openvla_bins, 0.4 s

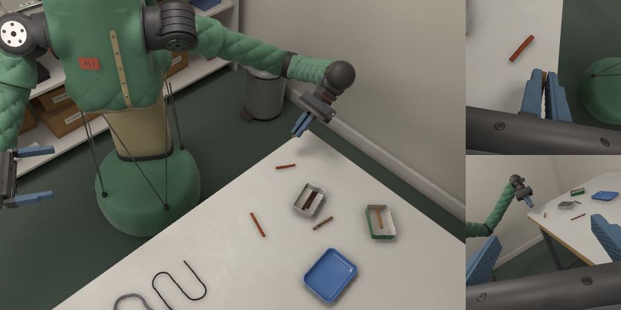R -411 38 860, 96 -15 22, 24 81 -53, 110. L 198 -71 1189, -57 79 25, -62 -60 50, 6. Camera 949, 0 -63 -77

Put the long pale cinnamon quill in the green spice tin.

128 128 128 128 128 128 255 165 160 85 129 99 93 16
